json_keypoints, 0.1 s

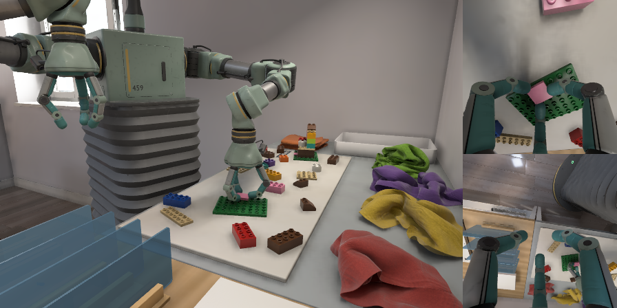R 349 -288 239, 0 0 -100, 0 100 0, 47, tips 0 -31 146, 27 16 147, -27 16 147. L 495 39 23, -1 0 -100, 77 64 0, 31, tips 0 21 132, 22 -12 132, -22 -12 132. Base. Camera 1009 -462 317, -72 65 -24, 67 74 0
{"right": {"points": [349.5, -288.6, 358.6, 349.3, -321.9, 238.5, 349.3, -255.0, 238.6], "thumb": [0.0, -31.5, 146.5], "index": [27.2, 15.8, 146.7], "middle": [-27.2, 15.8, 146.7]}, "left": {"points": [495.8, 39.2, 143.5, 514.7, 55.5, 23.3, 475.5, 22.5, 23.6], "thumb": [0.0, 20.8, 131.9], "index": [22.1, -11.8, 132.4], "middle": [-22.0, -11.8, 132.2]}, "base": [0.0, 0.0, 0.000]}

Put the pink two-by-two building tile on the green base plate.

{"right": {"points": [349.5, -288.8, 358.5, 349.3, -322.0, 238.5, 349.3, -255.2, 238.5], "thumb": [0.0, -31.5, 147.1], "index": [26.9, 16.2, 146.8], "middle": [-26.9, 16.2, 146.8]}, "left": {"points": [496.0, 38.9, 141.2, 509.3, 50.5, 21.1, 481.6, 27.2, 21.2], "thumb": [0.0, 18.1, 130.6], "index": [10.3, -9.6, 126.4], "middle": [-10.9, -8.8, 126.1]}, "base": [-0.1, -0.1, 0.000]}
